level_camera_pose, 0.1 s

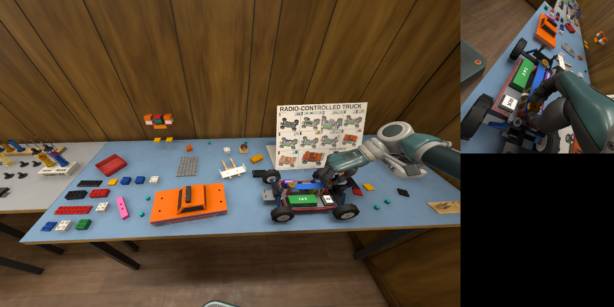R 363 455 342, -3 100 0, -100 -3 4, 17, tips 15 31 124, 24 63 125, 7 62 125, -10 40 58, -21 40 53. Base. Camera 1388, 0 67 74, 100 0 0
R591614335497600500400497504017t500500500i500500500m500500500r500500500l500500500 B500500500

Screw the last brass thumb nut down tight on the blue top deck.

R590614335497600502413496549002t502517495i499492497m499491496r500501499l500501498
